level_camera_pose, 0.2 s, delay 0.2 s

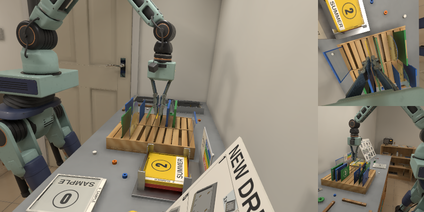R 14 229 693, -1 100 1, -99 -1 12, 4. Base. Camera 1178, 2 29 96, 100 -7 0
R504557423499600501401499512004 B500500500

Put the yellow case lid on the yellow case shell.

R504550423500600500401500512000
